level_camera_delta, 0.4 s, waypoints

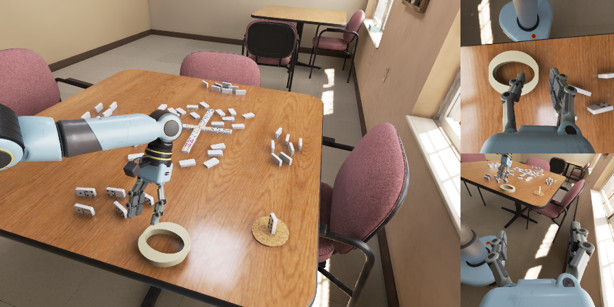R 171 397 -154, -8 28 96, 97 -20 14, 104. L -188 526 468, -21 87 -45, -91 -1 40, 47. Camera 1345, 2 57 82, 100 -4 0

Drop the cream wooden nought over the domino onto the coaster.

R500500500 L497547492500499500499
